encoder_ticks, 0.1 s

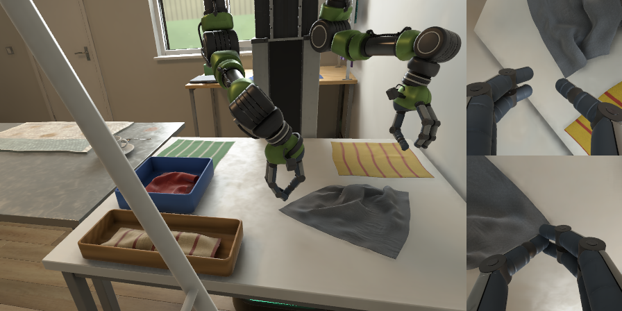R joints -23 9 72 41 -80 88, 450 17 58, 0 0 -100, 32 -95 0, 0, tips 0 -3 143, 12 3 146, -12 3 146. L joints 40 -24 117 15 -107 -10, 327 327 141, 55 0 -84, -70 -54 -46, 26, tips 0 22 145, 12 -21 146, -12 -21 146. Torso joints 777. Base. Camera 1071 42 451, -88 -21 -42, -19 98 -7
1781,2151,2863,2512,1141,3047,0,0,-3,143,12,3,146,-12,3,146,2498,1774,3380,2216,831,1930,26,0,22,145,12,-21,146,-12,-21,146,777,0,0,2048

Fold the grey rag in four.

1770,2144,2875,2512,1142,3049,19,0,-21,145,12,20,147,-12,21,147,2453,1794,3365,2192,822,1944,41,0,30,145,12,-29,146,-12,-29,146,777,0,0,2048
